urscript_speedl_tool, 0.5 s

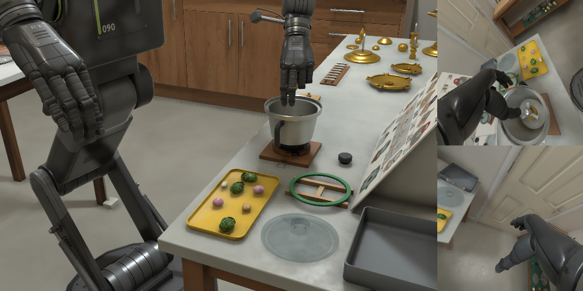R -219 264 615, 0 100 0, 76 0 -65, 96, tips 15 -12 123, 21 106 124, 4 106 125, -13 107 122, -28 104 102. L 157 411 1062, 1 100 -1, 16 1 99, 59, tips 15 -10 125, 23 -84 126, 6 -84 126, -10 -40 66, -21 -39 60. Base. Camera 584, -1 46 89, 100 3 0

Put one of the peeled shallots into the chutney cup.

speedl(in_tool([-0.002, 0.002, 0.001, 0.00, 0.00, 0.00]), a=5) # right
rq_move(0) # right
set_thumb([0.000, 0.000, 0.000]) # right
set_index([0.000, 0.000, 0.000]) # right
set_middle([0.000, 0.000, 0.000]) # right
set_ring([0.000, 0.000, 0.000]) # right
set_little([0.000, 0.000, 0.000]) # right
speedl(in_tool([0.058, -0.193, 0.047, 0.00, 0.00, 0.00]), a=5) # left
rq_move(98) # left
set_thumb([0.000, 0.000, 0.000]) # left
set_index([0.000, 0.000, 0.000]) # left
set_middle([0.000, 0.000, 0.000]) # left
set_ring([0.000, 0.000, 0.000]) # left
set_little([0.000, 0.000, 0.000]) # left
set_base([0.000, 0.000, 0.000])
